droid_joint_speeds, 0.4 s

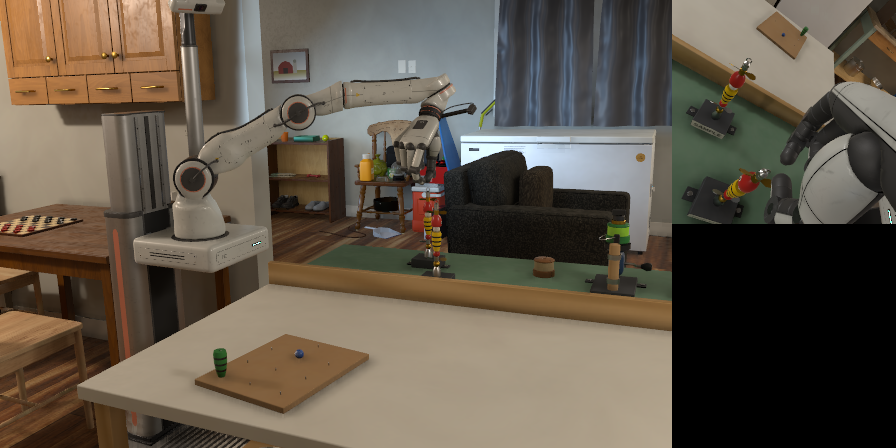R joints -31 54 35 -92 148 60, 684 232 236, -1 -1 -100, -11 -99 1, 4, tips 24 48 155, 25 84 157, 9 63 92, -14 60 82, -31 58 74. Torso joints 522. Base. Camera 1369 -1549 535, -47 86 -21, 88 47 -3

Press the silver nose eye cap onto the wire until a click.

[-0.14, -0.62, 0.80, 0.36, -0.52, 0.31, 0.90, 0.000, -0.006, -0.001, -0.001, 0.006, -0.001, -0.001, 0.001, 0.017, 0.000, -0.005, 0.019, 0.001, -0.002, 0.014, -0.001, 0.000, 0.000, 0.000]
